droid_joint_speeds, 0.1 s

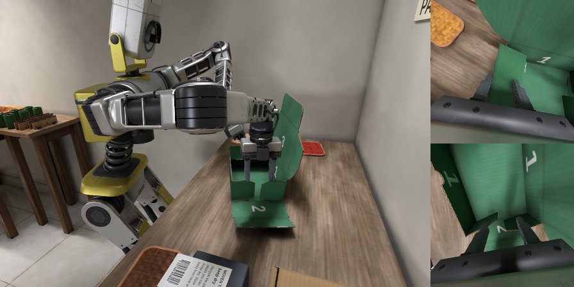R joints 103 34 -110 102 98 -75 -29, 436 -128 82, 0 0 -100, 100 8 0, 60. L joints 115 24 -125 125 64 -65 110, 416 88 85, 48 3 -88, 4 -100 -1, 43. Torso joints 358. Base. Camera 351 -780 465, -7 92 -38, 100 6 -3

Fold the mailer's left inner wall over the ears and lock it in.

[0.17, 0.24, -0.11, 0.71, -0.89, 0.35, 0.81, 0.43, -0.21, 0.57, -0.06, 0.39, -1.06, 0.29, 0.65, 0.62, 0.001, -0.004, -0.001, 0.00]
